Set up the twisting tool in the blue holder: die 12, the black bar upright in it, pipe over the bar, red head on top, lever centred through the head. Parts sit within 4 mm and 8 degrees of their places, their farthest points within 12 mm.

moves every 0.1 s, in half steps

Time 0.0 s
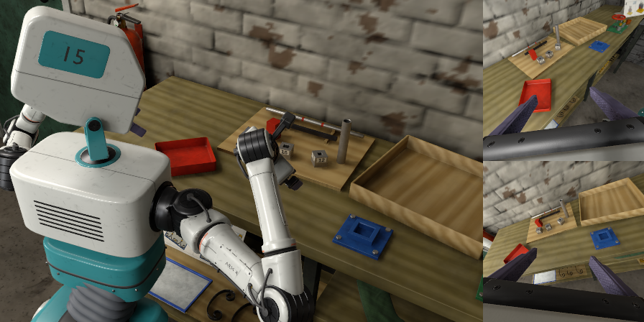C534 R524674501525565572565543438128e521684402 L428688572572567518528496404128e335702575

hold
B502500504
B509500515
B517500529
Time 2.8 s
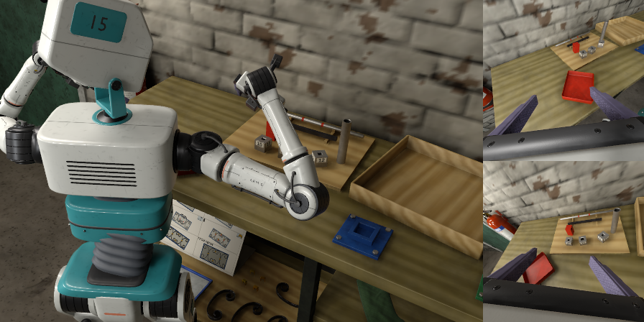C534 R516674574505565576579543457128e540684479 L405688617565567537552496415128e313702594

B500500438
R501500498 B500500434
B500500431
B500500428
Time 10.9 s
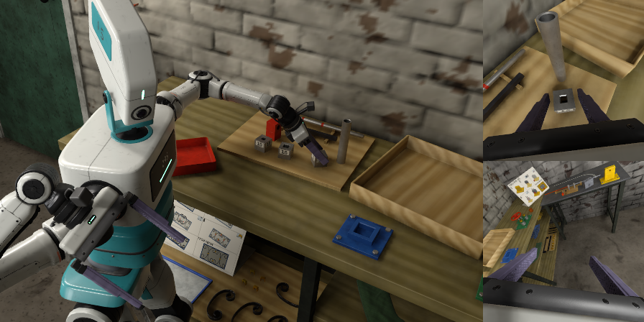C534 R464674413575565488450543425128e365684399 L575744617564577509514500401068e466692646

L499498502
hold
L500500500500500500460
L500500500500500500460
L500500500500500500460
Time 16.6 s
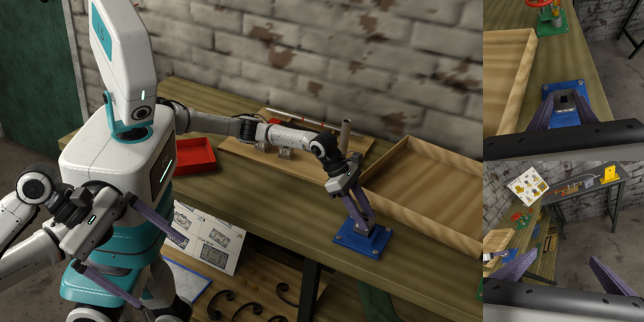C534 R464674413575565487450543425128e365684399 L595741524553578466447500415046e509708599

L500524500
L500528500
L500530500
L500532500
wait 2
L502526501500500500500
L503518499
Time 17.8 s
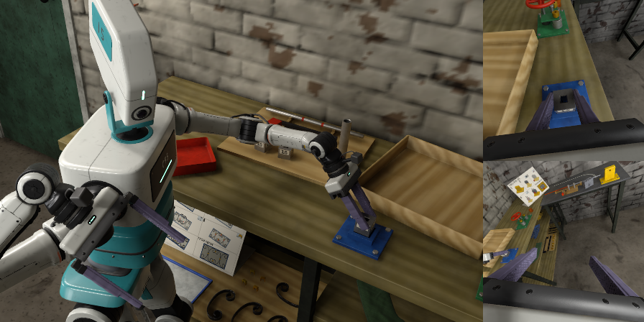C534 R464674413575565487450543425128e365684399 L595741524554577466447500415046e508709599

L500516500
L496524502500500500500
L499516502
L499506502
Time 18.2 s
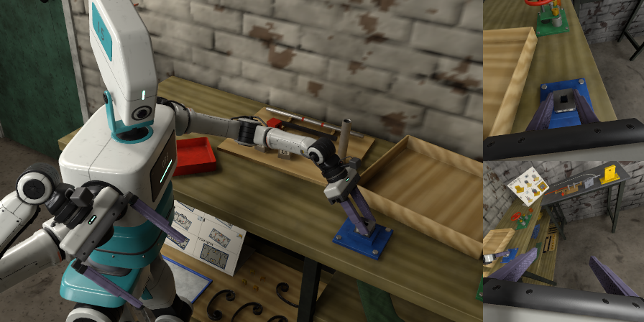C534 R464674413575565488450543425128e365684399 L596745524555576466447500415046e507711599

hold
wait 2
L500502500502500501518
hold
hold
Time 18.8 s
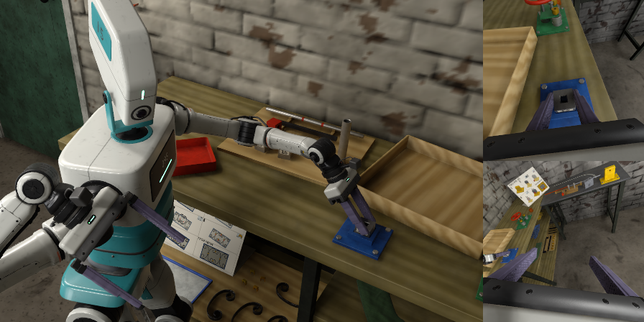C534 R464674413575565487450543425128e365684399 L596745524555576466447500415046e507711599

hold
hold
hold
hold
hold
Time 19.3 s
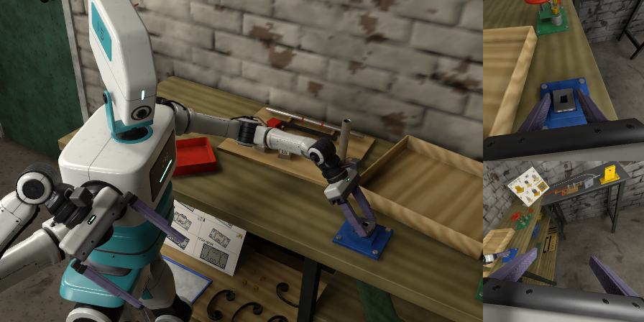C534 R464674413575565487450543425128e365684399 L596745524555577466447500415064e507711599

L493488503
L489474507497500501472
L486454510496496502500
L484438511495490504500
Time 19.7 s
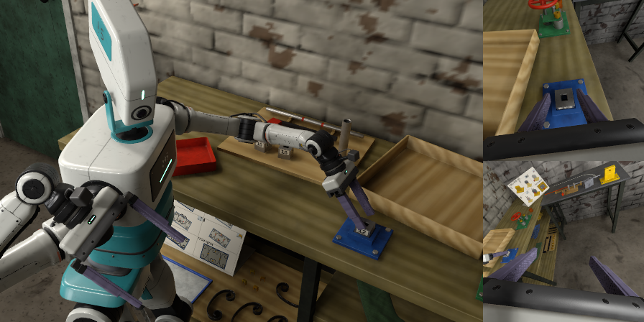C534 R464674413575565487450543425128e365684399 L593738525555576466449498414062e507709601

L485434509489484507500
L489440514482478510500
L488452523481474512500
L484464533480470513500
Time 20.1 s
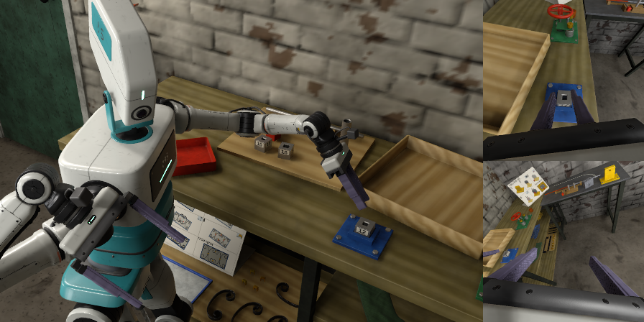C534 R464674413575565488450543425128e365684399 L590726529555576466465484408036e508705603

L480478544478470512500
L475488555478470512500
L472494560478472512500
L472496560478472512500
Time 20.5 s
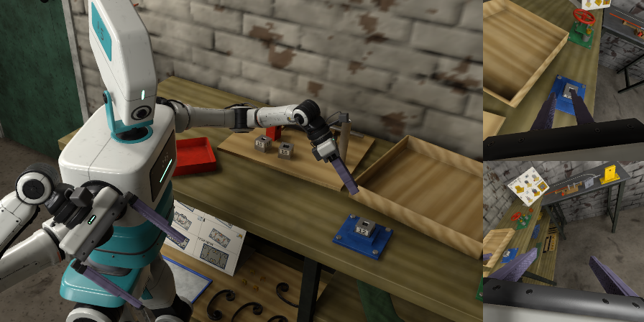C534 R464674413575565488450543425128e365684399 L584723541556575465488465407036e502707613

L472496560478470512500
L472494560480470513500
L472494560480472513500
L473494561478472512500
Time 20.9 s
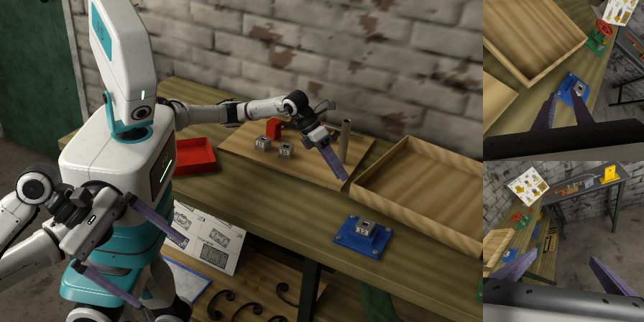C534 R464674413575565488450543425128e365684399 L578722555557575465513451414036e494708623

L471494562477472514500
L471494562477472514500
L472496560478472512500
L472496560478470512500
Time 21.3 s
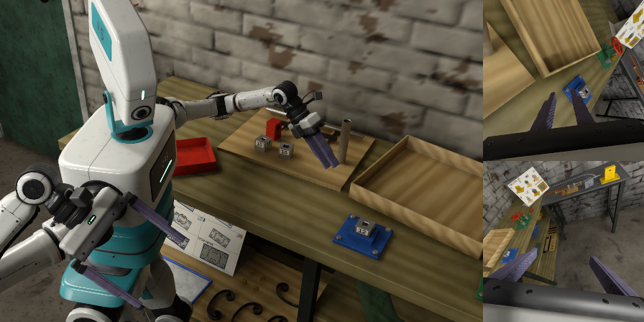C534 R464674413575565488450543425128e365684399 L572721568557574465535439429036e484706633

L472494560477470514500
L472496563479472515500
L475498562480472513500
L475498562478472512500
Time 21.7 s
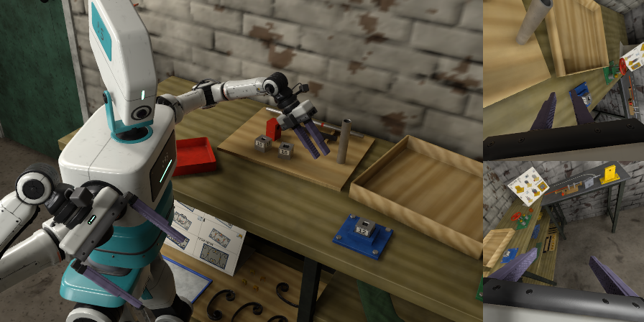C534 R464674413575565488450543425128e365684399 L566720582558574465555433450036e471700643

L478500562477472514500
L482504562478472512500
L487506558478474512500e430348522
L489504555481476512500e451368502
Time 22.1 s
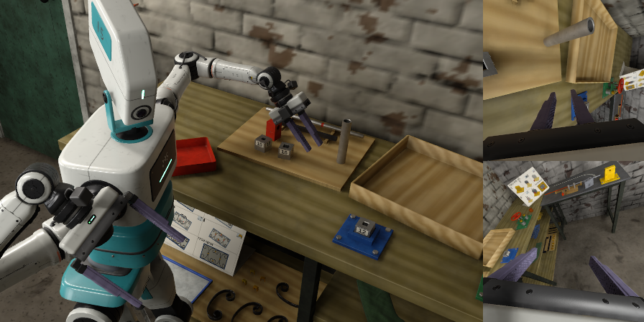C534 R464674413575565487450543425128e365684399 L562720595558573465570433475036e456677650

L494504562481474512500e462424497
L495510565478472512500
L498512567476472511500
L499516566478472512500
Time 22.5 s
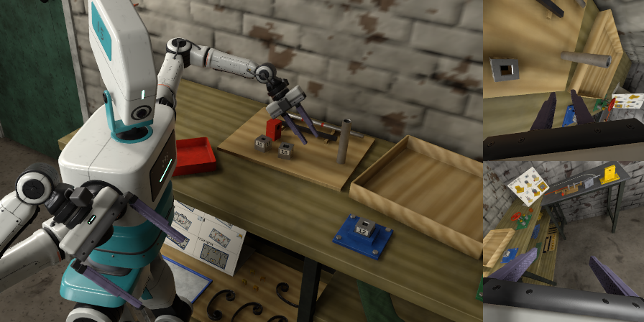C534 R464674413575565488450543425128e365684399 L561722609559572464578437501036e449665649

L500518564477472514500
L502518565477472514500
L502518568477472514500
L502518568477472514500
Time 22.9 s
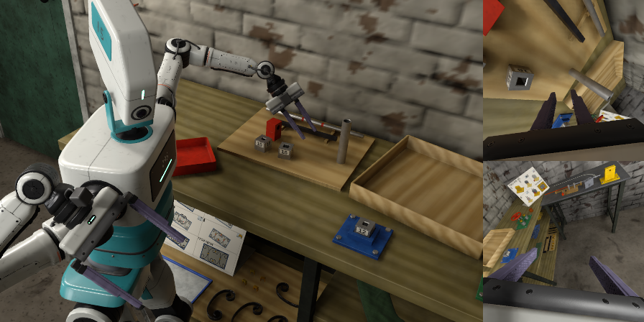C534 R464674413575565488450543425128e365684399 L562726623559572464581448529036e448665649

L503518566478472512500
L502518565478472512500
L502518565477472514500
L503516566477472514500
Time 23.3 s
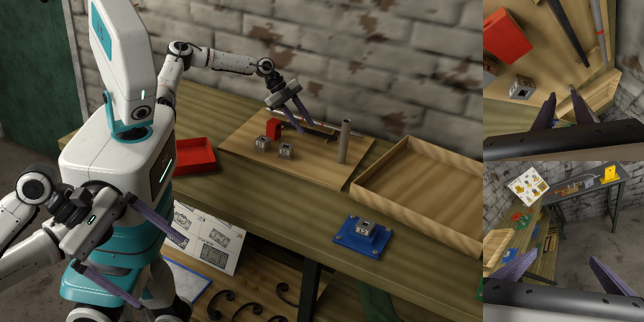C534 R464674413575565488450543425128e365684399 L562730638560572464576464553036e449668650

L503518566478470512500
L503518566478472512500
L502516565478472512500
L503518566477472514500
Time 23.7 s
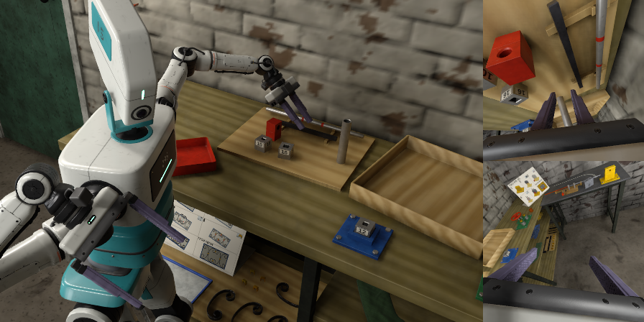C534 R464674413575565488450543425128e365684399 L563734652561571464565482574036e452673650

L504516564478472512500
L504516561479474511500
L502512549485480509500
L501510532489486507500
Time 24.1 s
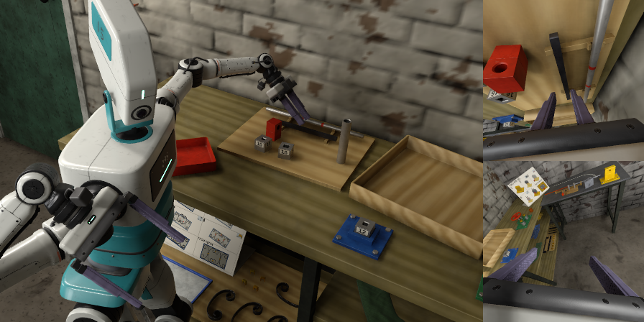C534 R464674413575565488450543425128e365684399 L564737664561571464552498585036e458683649

L501504517495492504500
hold
L502500501500500500500
hold
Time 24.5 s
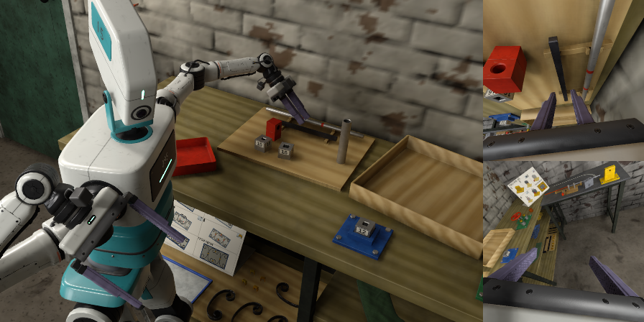C534 R464674413575565487450543425128e365684399 L564737665561571464551500586036e459686649

L500500500
hold
hold
L507514497
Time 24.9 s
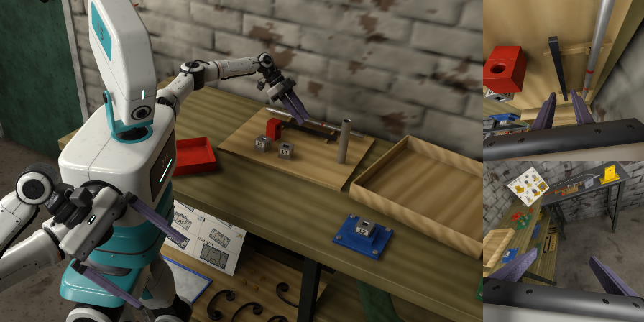C534 R464674413575565487450543425128e365684399 L564737665561571464551500586036e459686649

L515532491
L522544488
L522544488
L517532492
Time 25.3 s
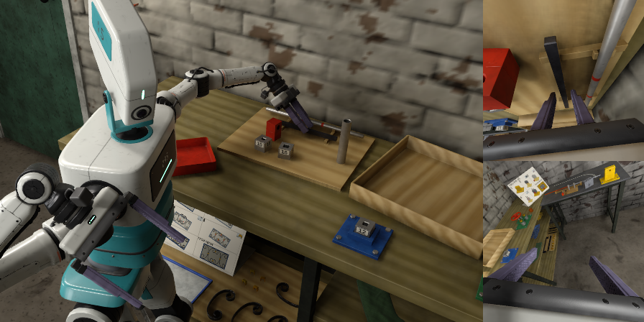C534 R464674413575565488450543425128e365684399 L568746663561571464551500586036e463692647

L510518495
L504508498
hold
hold
L500498500500500500464
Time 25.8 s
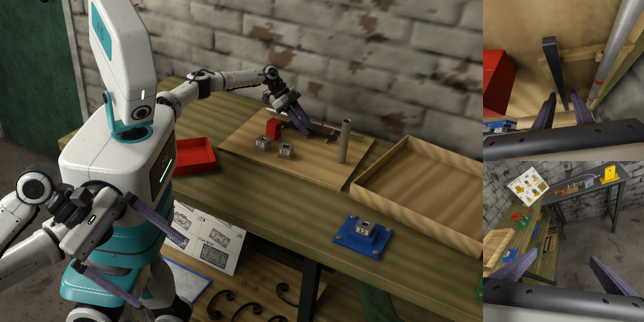C534 R464674413575565487450543425128e365684399 L569748662561571464551500586036e464693647

hold
L500500500
hold
hold
hold
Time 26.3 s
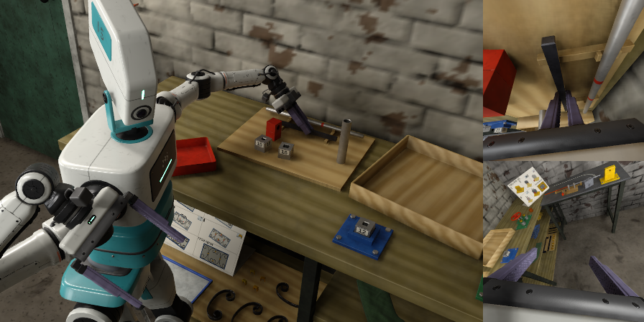C534 R464674413575565487450543425128e365684399 L569748663561571464551500586013e464693647

L500500500
L500494500
L500484500
L500462500504502498500
L500444500508506495500
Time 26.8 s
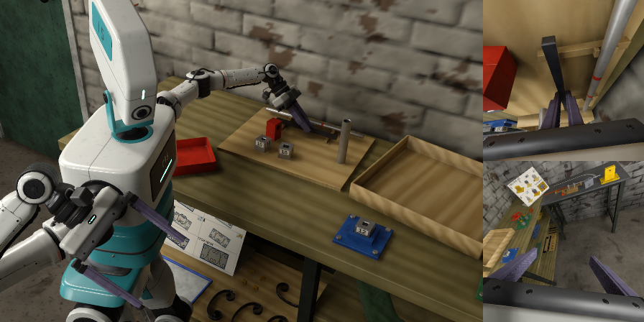C534 R464674413575565487450543425128e365684399 L569744663561571465551499586013e464692647

L500434500511514493500
L500432500516522489500
L500436496520526487500
L499440490523526486500
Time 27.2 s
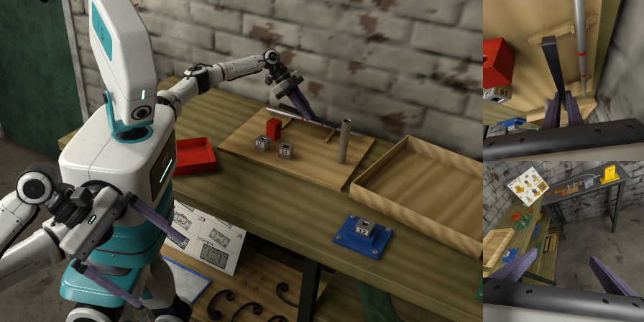C534 R464674413575565487450543425128e365684399 L569731662561571464563485577013e464689648

L498446485523528486500
L498452480523528486500
L498458473521528485500
L497464467523526486500
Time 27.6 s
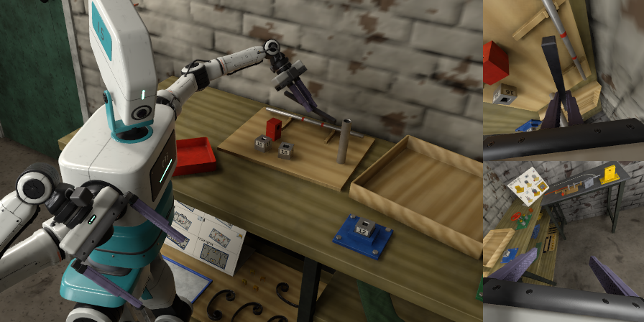C534 R464674413575565487450543425128e365684399 L568720658561571464574466558013e462685648

L495470459523526486500
L495476452521528485500
L494482446521528485500
L494488442523528486500
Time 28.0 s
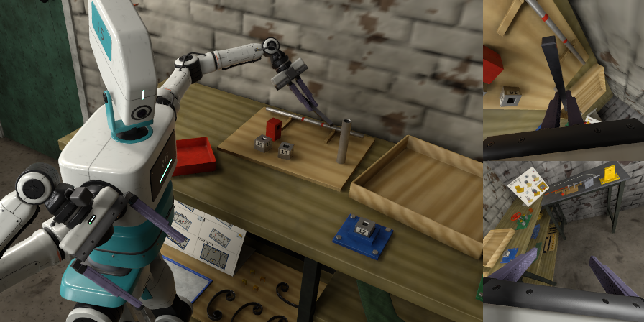C534 R464674413575565487450543425128e365684399 L567715648561571464579449534013e455679650

L494490437523528486500
L494492435523528486500
L492492434521528485500
L493492436521528485500e487492501
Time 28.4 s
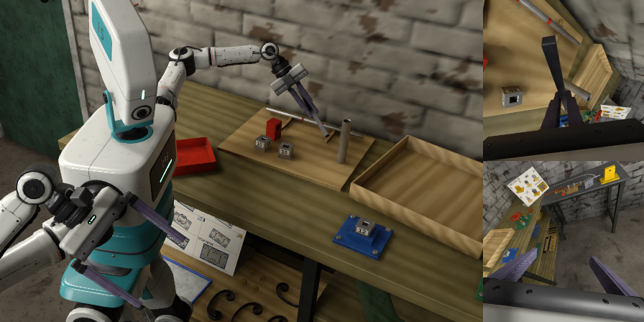C534 R464674413575565487450543425128e365684399 L566714634561571464577437507013e451673650

L493492436523526486500
L495492433523528486500
L494494435522528488500
L494492435521528485500
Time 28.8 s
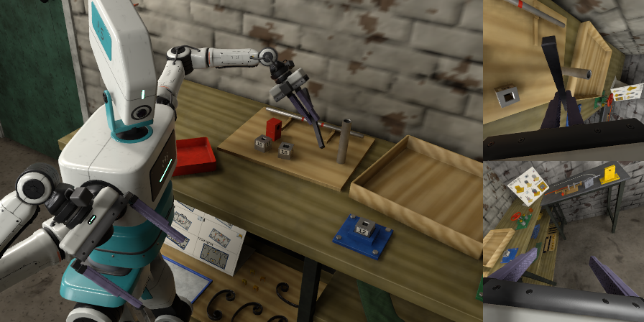C534 R464674413575565487450543425128e365684399 L565713621561571464571431483013e450672650

L496492436521528485500
L498492435523528486500
L503494436523528486500
L504494437521526485500
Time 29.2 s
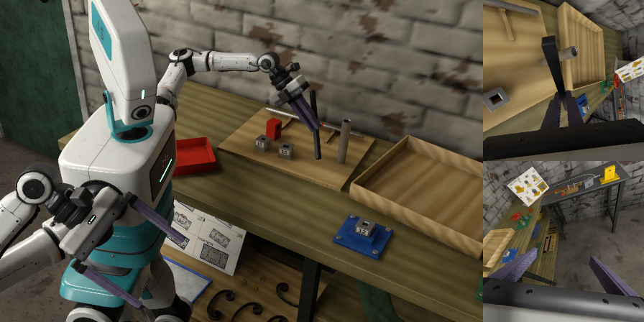C534 R464674413575565487450543425128e365684399 L564711605560571464555430454013e452675650

L508492439521526485500
L511492438521528485500
L515492439521528485500
L518494438523528486500
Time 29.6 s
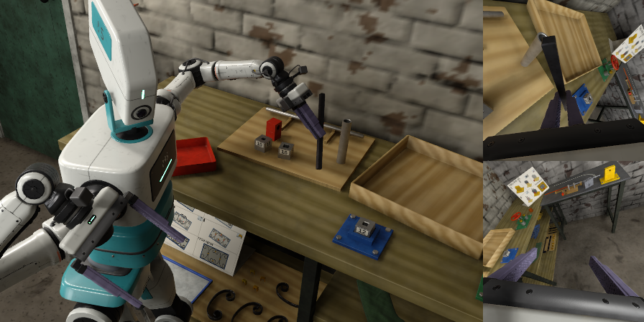C534 R464674413575565487450543425128e365684399 L567710592560570463535435433013e462685648

L522492438523528486500
L527492439521526485500
L527494442521526485500
L527494442521528485500
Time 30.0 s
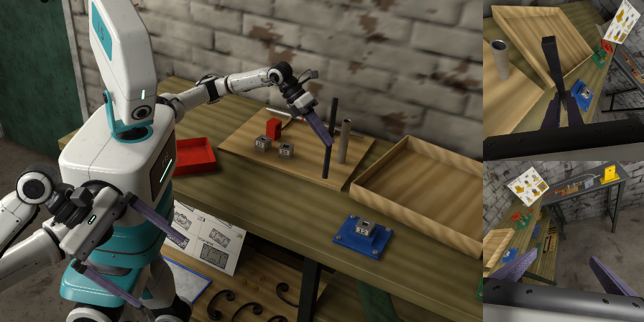C534 R464674413575565487450543425128e365684399 L572709579560571463514445417013e476696641

L527494442521528485500
L527494442523526486500
L527492442523526486500
L528492440522528483500
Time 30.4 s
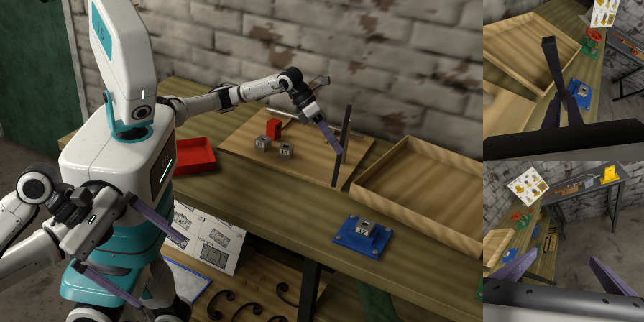C534 R464674413575565487450543425128e365684399 L578708566560571463490460409013e489699632

L527494442522528483500
L527492442521526485500
L527492442521526485500
L527494442521528485500
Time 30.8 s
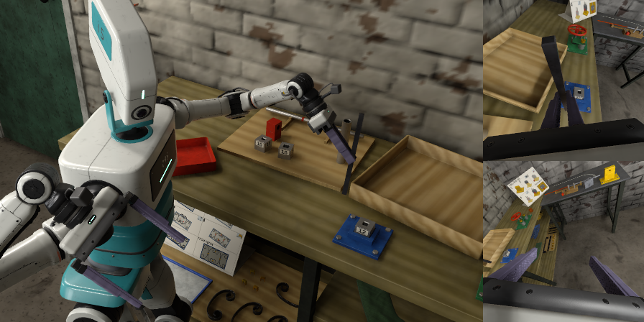C534 R464674413575565487450543425128e365684399 L585707553560571463467479408013e498699622

L528494444521526485500
L527492446521524485500
L520492456516520489500
L514494471510514492500
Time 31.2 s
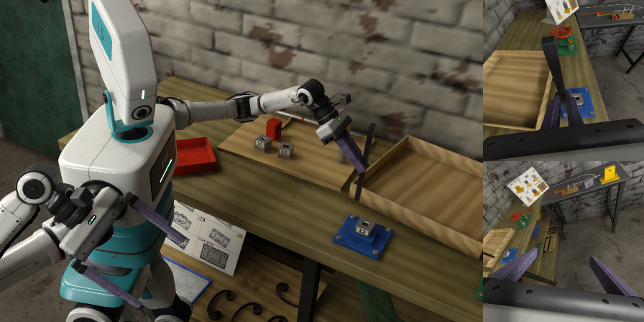C534 R464674413575565487450543425128e365684399 L590706541560571463450497414013e505697613

L506498487505508496500
L500498496
hold
hold
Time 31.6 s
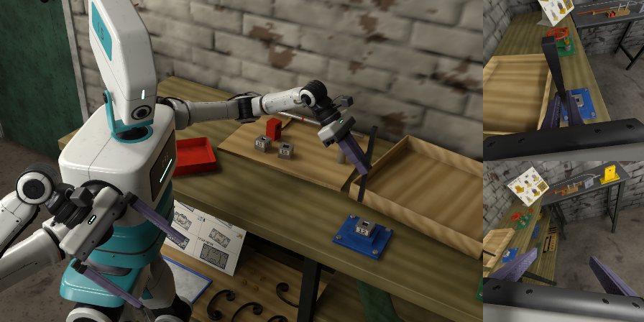C534 R464674413575565487450543425128e365684399 L591706539560571462447500415013e506696611

L502500489
L503502476
L508506458
L509512444
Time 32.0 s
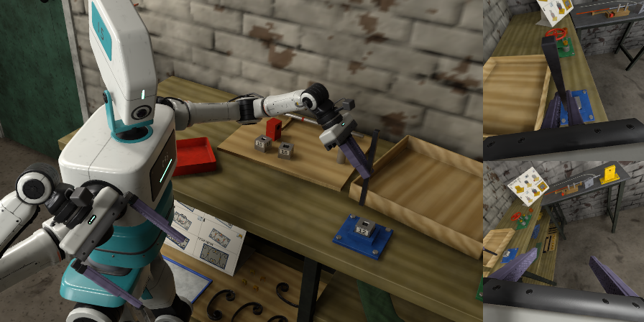C534 R464674413575565487450543425128e365684399 L592707534560571462447500415013e508696608

L508518446
L507524459
L505528477
L500530488
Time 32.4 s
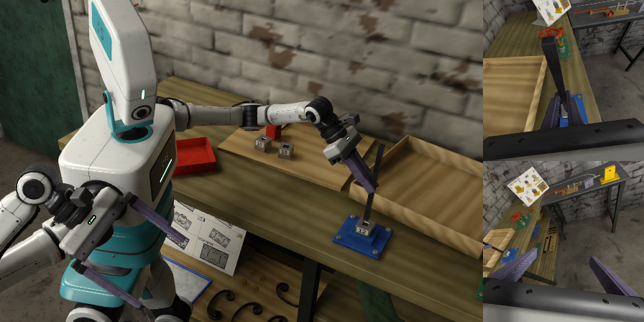C534 R464674413575565487450543425128e365684399 L594712525560571462447500415013e510698602

L499528497
L499526502
L499530502
L500536500
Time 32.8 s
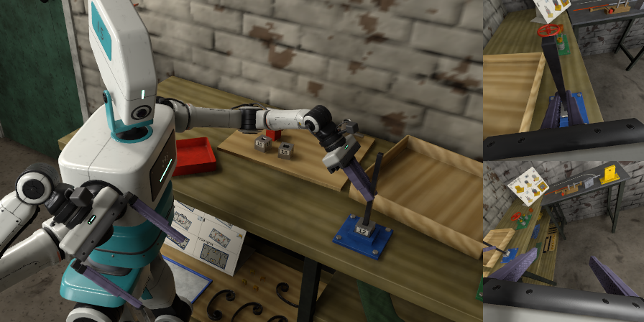C534 R464674413575565488450543425128e365684399 L594719525560571462447500415013e509702603

L500534500
L500528500
L498520499
L498508499
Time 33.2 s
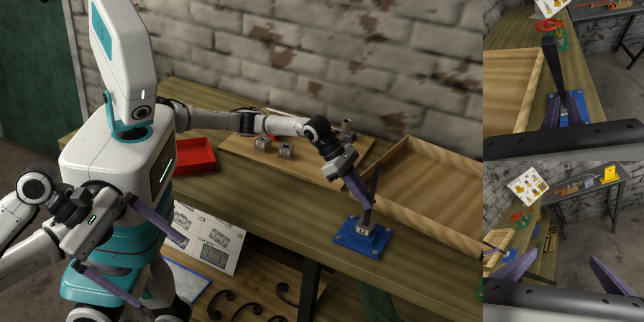C534 R464674413575565487450543425128e365684399 L594725525560571462447500415013e508705603

L500502500
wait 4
L500502500500500500518
hold
hold
hold
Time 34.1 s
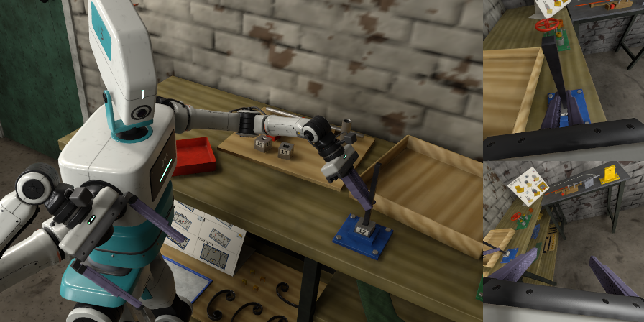C534 R464674413575565487450543425128e365684399 L594725525560571462447500415017e508705603

hold
hold
hold
hold
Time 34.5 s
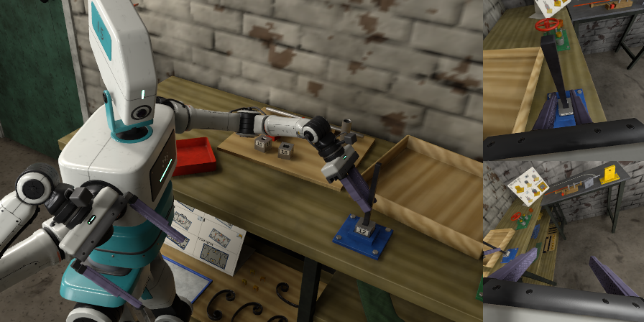C534 R464674413575565487450543425128e365684399 L594726525560571462447500415031e508705603

hold
hold
hold
L489496507
